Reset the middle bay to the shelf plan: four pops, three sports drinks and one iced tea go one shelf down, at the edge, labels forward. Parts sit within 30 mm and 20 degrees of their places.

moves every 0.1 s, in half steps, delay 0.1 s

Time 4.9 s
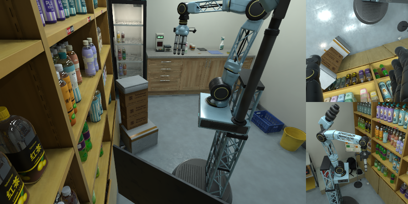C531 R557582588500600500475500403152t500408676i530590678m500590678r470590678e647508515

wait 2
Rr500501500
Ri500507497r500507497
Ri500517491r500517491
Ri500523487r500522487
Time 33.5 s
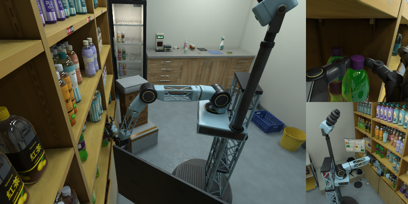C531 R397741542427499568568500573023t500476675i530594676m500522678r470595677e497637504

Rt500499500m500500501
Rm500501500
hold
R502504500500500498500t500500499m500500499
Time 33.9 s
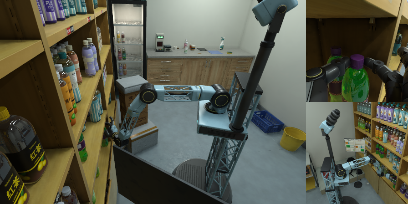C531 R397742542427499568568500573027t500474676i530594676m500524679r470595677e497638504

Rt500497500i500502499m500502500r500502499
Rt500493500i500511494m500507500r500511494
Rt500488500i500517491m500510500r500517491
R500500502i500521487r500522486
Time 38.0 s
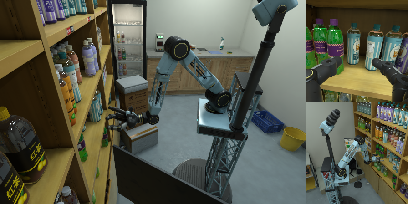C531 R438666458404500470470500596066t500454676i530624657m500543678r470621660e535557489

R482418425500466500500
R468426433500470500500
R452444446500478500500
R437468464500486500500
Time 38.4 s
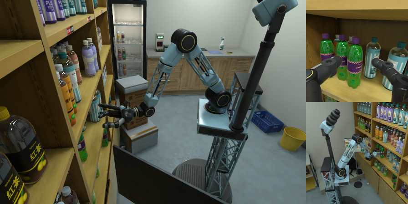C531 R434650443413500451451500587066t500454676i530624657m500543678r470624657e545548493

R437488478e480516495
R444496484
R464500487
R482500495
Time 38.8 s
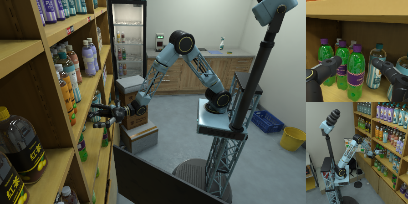C531 R423648438415500447447500585066t500454676i530624657m500543678r470624657e542550493

hold
hold
R500500500
R498500498t500502500m500498500
R486500492t500505500m500495500
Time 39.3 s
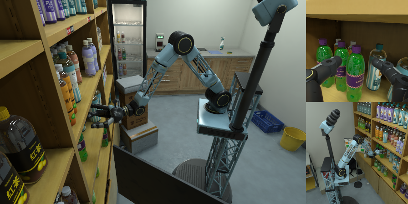C531 R421648438415500447447500585066t500454676i530624657m500543678r470624657e541551493

R473500483
R455500471t500505500m500495500
R443500462t500505500m500495500
R441500462t500505500m500495500
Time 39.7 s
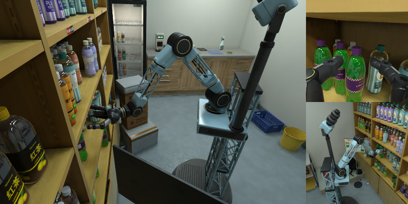C531 R416648434415500447447500585057t500459676i530624657m500539678r470624657e539553491

R445500466t500505500m500495500
R457498473t500505500m500495500e483522481
R469498479t500505500m500495500
R482500487t500505500m500495500
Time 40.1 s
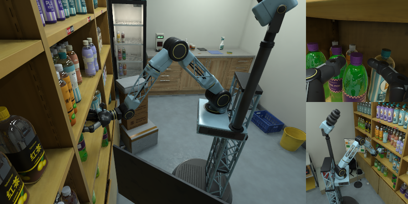C531 R405648428415500447447500585045t500464676i530624657m500533678r470624657e534559489

Rt500505500m500495500
Rt500505500m500495500
Rt500505500m500495500
Rt500504500m500495500
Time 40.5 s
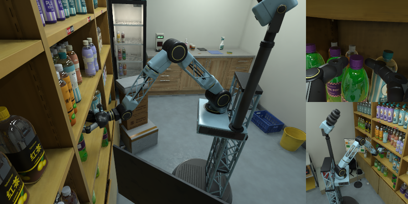C531 R403648426415500447447500585034t500470676i530624657m500527678r470624657e533560487

Rt500504500m500495500
Rt500501500m500499500
Rt500508497i500497502m500486495r500497503
Rt500518494i500493506m500472488r500493506
Rt500525490i500492506m500462481r500493506
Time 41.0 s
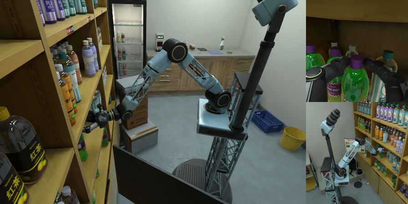C531 R403648426415500447447500585026t500473676i530623658m500523678r470624657e533560487

Ri500492506m500464482r500492506
R502498500t500525490i500492506m500463482r500492506
R502496500i500492505r500492506
R502492500i500492505m500463481r500492505
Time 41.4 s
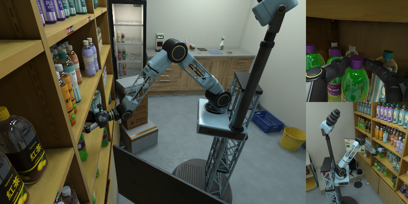C531 R403648426415500447447500585023t500475675i530614665m500521678r470614665e533560487

R500486502t500524490i500492505r500492505
R500482502i500492505r500492505
R500482500i500492504r500492505
R502488500i500491504
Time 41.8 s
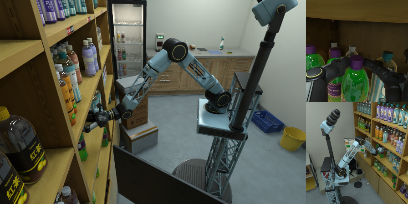C531 R402647426415500447447500585023t500475675i530604672m500521678r470605672e533559488

R502492500
hold
hold
hold
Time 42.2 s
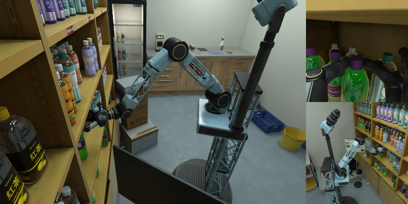C531 R403646426415500447447500585023t500475675i530596675m500521678r470599675e534558488

hold
R502494502
hold
hold
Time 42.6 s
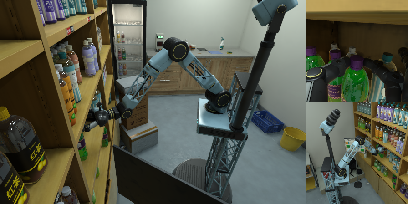C531 R403646426415500447447500585023t500475675i530595675m500521678r470599675e534558488

hold
R510496506
R520496513498500500500
R531494521
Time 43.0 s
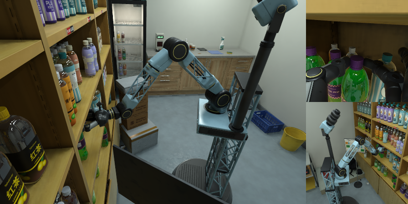C531 R403646426415500447447500585023t500475675i530595675m500521678r470599675e534558488

R541494525
R553496532
R565498538
R577496542e538466513
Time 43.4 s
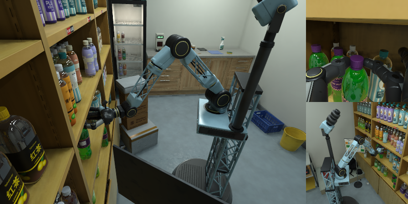C531 R411646431415500447447501585023t500475675i530595675m500521678r470599675e538554491

R587496543500500500500
R587502541500502500500
R579508544500506500500
R565522546500508500500
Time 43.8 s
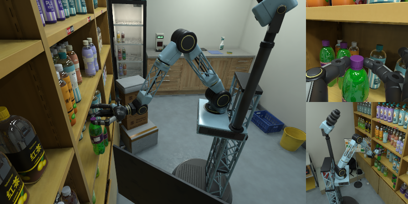C531 R428646439415500448448501585023t500475675i530595675m500521678r470599675e545547493

R555532548500512500500
R541544549500518502500
R528554551500522502500
R512566554500526500500e461538473
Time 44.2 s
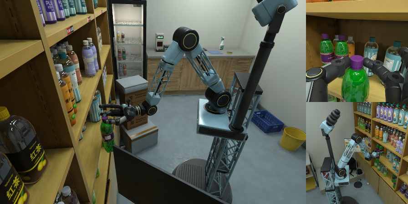C531 R439652449411500455455500589023t500475675i530595675m500521678r470599675e547546494

R498574562500530500500
R492582566500534500500
R490586566500536500500
R490586566498536500500
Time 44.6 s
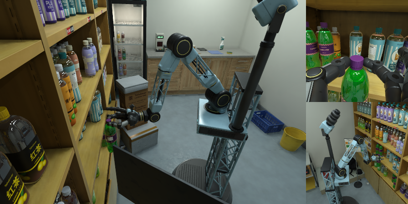C531 R440666461404500473473500596023t500475675i530595675m500521678r470599675e537555489

R488586568500536502500
R488586570500536502500e441582474
R488586568500536500500
R488584566500536500500
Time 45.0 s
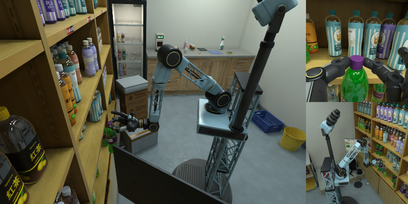C531 R437684475400500497497500600023t500475675i530595675m500521678r470599675e525570486

R488586568500536500500
R488588570500536500500
R488586570500536500500
R488584570500536500500e458588501
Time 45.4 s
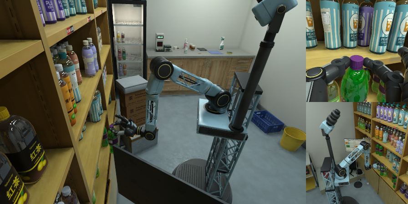C531 R435702489402500521521500598023t500475675i530595675m500521678r470599675e514587484

R486584568500536500500e462588503
R482582561500534500500e466586507
R476576557498532500500e470582513
R466568549498528500500
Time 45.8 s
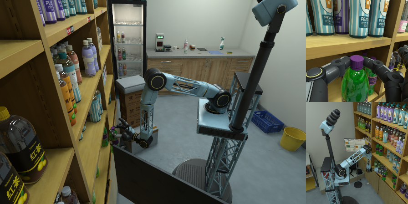C531 R432719503410499544544500590023t500475675i530595675m500521678r470599675e506605485

R457560541500522498500
R449550534500516498500
R441538530500512500500
R433528528498510500500
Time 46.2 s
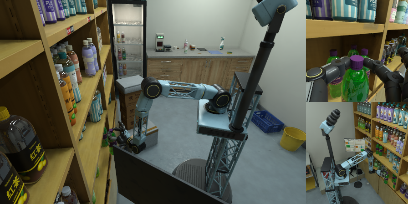C531 R424732512419500558558500581023t500475675i530595675m500521678r470599675e502620488

R429518524
R431510522
R439504520
R449500518
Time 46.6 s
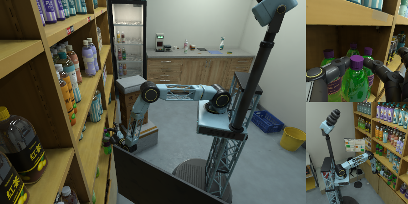C531 R410738518422500562562501578023t500475675i530595675m500521678r470599675e499628492

R461498519
R471500517
R482500513
R492506508
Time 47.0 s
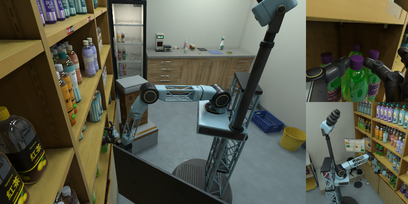C531 R401739522422500562562501578023t500475675i530595675m500521678r470599675e498632494

R498508502
R500508500
R500506500
R502504500
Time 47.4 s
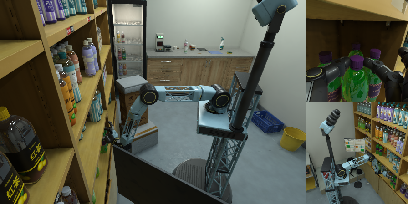C531 R400741523421500562562501579023t500475675i530595675m500521678r470599675e498634495

R502506500
hold
hold
R502508502t500519493m500471488
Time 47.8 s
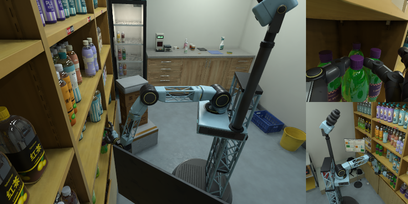C531 R400741522421500562562501579023t500475675i530595675m500521677r470599675e498635495

R502510502t500506498m500490497
R502510502502500498500t500499500m500500501
Rm500501500
hold
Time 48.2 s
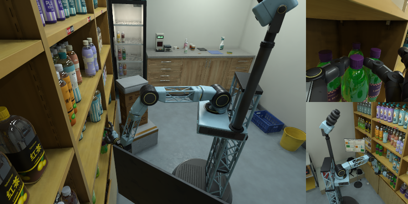C531 R400742523421499562562500579026t500473676i530595675m500523678r470599675e498635495

R500502500t500500499m500500499
Rt500497500i500502499m500502499r500502499
Rt500493500i500511495m500508499r500510494
Rt500488500i500516491m500512500r500514491
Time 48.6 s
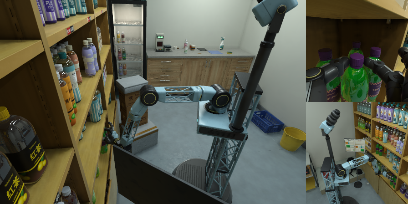C531 R400742523421500562562500579030t500471675i530596675m500525678r470600675e498636495

Rt500488500i500520488m500509500r500514491
Rt500495500i500517488r500514490
R508500494i500512491m500502500r500512491
R520498485t500497500i500507494m500505500r500508493
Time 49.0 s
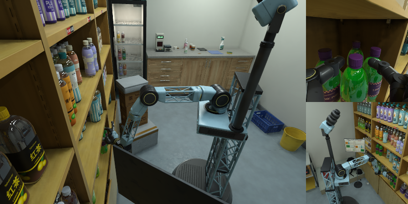C531 R400742523421500562562500579051t500461675i530619662m500535678r470618663e498636495

R539498471t500493500i500504497m500508500e505488476
R555498458r500503497e507486466
R570500450i500501499r500505496
R578502452500502500500
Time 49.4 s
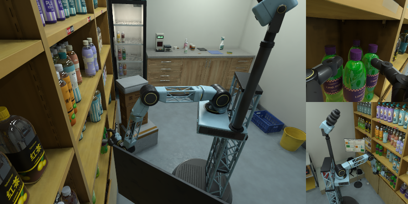C531 R409742516421500561561500579063t500456675i530624657m500542677r470621660e499633491

R577498462m500501501r500503497
R569492476500500500500
R557478478502496502500
R549458463502490504500
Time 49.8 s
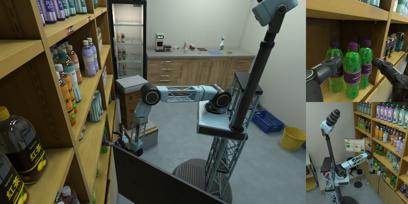C531 R423741509421500561561500579065t500455675i530624657m500543678r470625657e500629486

R540440441502484504500
R530426429504482504500
R522424423504482506500
R516422420502480506500
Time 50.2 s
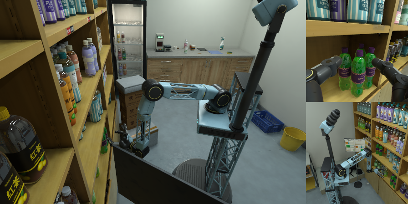C531 R431729497414498551551499586065t500455675i530624657m500543678r470625657e504619481

R513422418502480506500e531436461
R508420420502480506500
R507422418504478506500
R506422420502478506500
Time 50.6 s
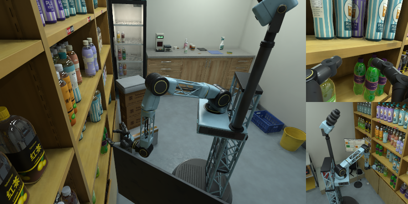C531 R433713480408494539539500592065t500455675i530624657m500543678r470625657e510605473

R506420420502478506500
R506420420502480506500
R507422418502480506500
R506422420502478506500
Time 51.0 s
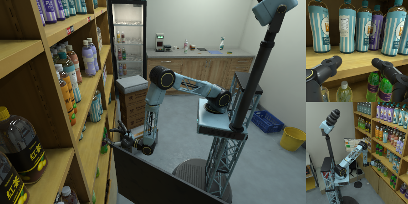C531 R434697463404490525525500597065t500455675i530624657m500543678r470625657e517593469

R506422420502478506500
R506422420500478504500e542444485
R507422418500478504500
R507420418500478506500
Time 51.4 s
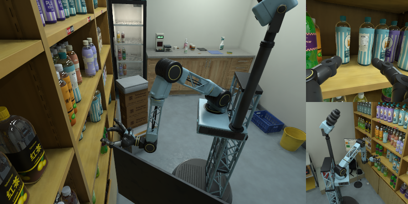C531 R435681446401487510510500599065t500455675i530624657m500543678r470625657e524581466

R504420422500480506500
R500422420500478506500
R499422418500478506500
R494422420500478506500
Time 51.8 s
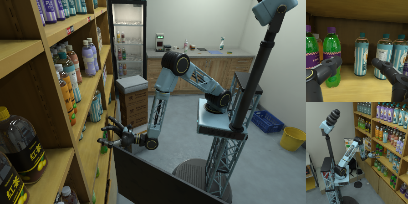C531 R436665429402483495495500600065t500455675i530624657m500543678r470625657e532571465

R486426424500480504500
R478434431500482504500
R468450445500486504500e514488500
R457472465500490502500e502502498
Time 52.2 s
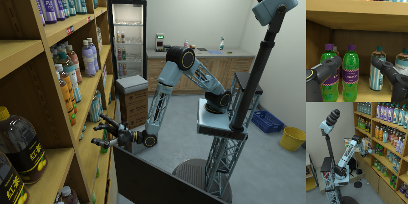C531 R432651414404480483483500599065t500454675i530624657m500543678r470625657e538564466

R453490483
R452498493
R464500497
hold
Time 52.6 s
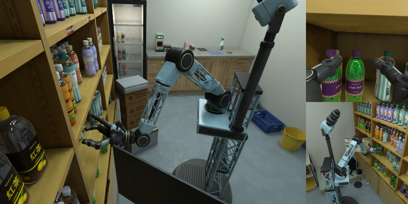C531 R423648410404479481480500598065t500455675i530624657m500543678r470625657e537565466

R498500500
hold
hold
hold
